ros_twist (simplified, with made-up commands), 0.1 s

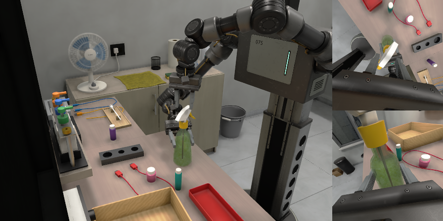R 525 -91 97, 42 85 -30, 90 -44 0, 66. L 523 -94 270, 0 0 -100, 56 -83 0, 44. Base. Camera 1196 639 752, -56 -70 -45, -78 62 0

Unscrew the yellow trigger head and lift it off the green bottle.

right_twist: {linear: {x: 0.000, y: 0.000, z: 0.000}, angular: {x: 0.00, y: 0.00, z: 0.00}}
right_gripper: {position: 0.064}
left_twist: {linear: {x: -0.004, y: -0.001, z: -0.098}, angular: {x: -0.01, y: 0.00, z: -0.90}}
left_gripper: {position: 0.044}
cmd_vel: {linear: {x: 0.000, y: 0.000}, angular: {z: 0.00}}
